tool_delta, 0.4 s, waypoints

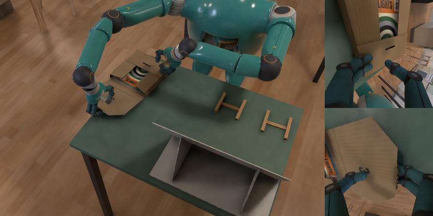R -238 1057 873, 17 96 24, -56 29 -77, 47, tips 0 -32 130, 12 31 131, -12 31 131. L -9 1019 1072, -44 79 43, -55 -62 56, 26, tips 0 22 145, 12 -21 147, -12 -21 146. Base. Camera 1075, 0 78 63, 100 0 0

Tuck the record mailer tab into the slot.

R500445436474500501501t500500500i500500500m500500500 L497493509500499500516t500500500i500484503m500483503 B500500500
